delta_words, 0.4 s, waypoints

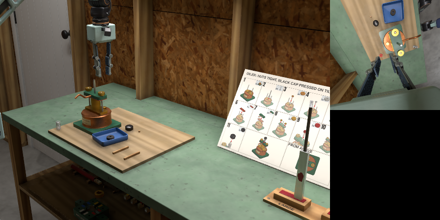R -249 422 1539, -1 100 0, -75 -1 -66, 34. Base. Camera 650, 0 36 93, 100 0 0

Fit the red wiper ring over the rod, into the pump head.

R left 2 down 135 away 64 ccw 4 B500500500
